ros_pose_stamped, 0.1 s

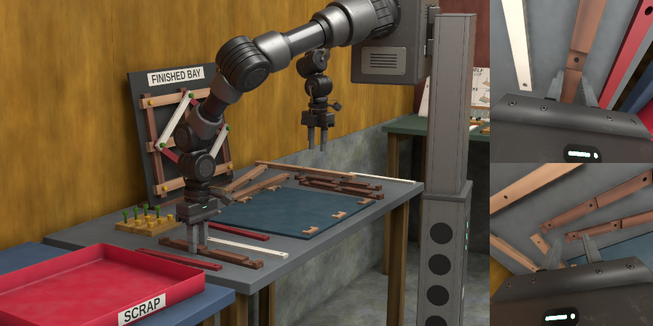R 360 -321 930, 0 0 -100, -92 38 0, 40. L 434 502 816, 0 0 -100, 28 96 0, 29. Base. Camera -352 2195 1432, 35 -91 -21, -93 -36 0
right_pose: {position: {x: 0.3602, y: -0.3209, z: 0.9297}, orientation: {x: -0.556, y: 0.831, z: -0.001, w: 0.001}}
right_gripper: {position: 0.0398}
left_pose: {position: {x: 0.4341, y: 0.5025, z: 0.8164}, orientation: {x: -0.141, y: -0.990, z: 0.002, w: 0.001}}
left_gripper: {position: 0.0288}
base: {forward: 0.0000, left: 0.0000, turn_left: 0.000}

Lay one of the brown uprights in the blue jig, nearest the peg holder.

right_pose: {position: {x: 0.3602, y: -0.3209, z: 0.9297}, orientation: {x: -0.578, y: 0.816, z: -0.001, w: 0.001}}
left_pose: {position: {x: 0.4342, y: 0.5025, z: 0.8212}, orientation: {x: -0.141, y: -0.990, z: 0.001, w: 0.000}}
left_gripper: {position: 0.0003}
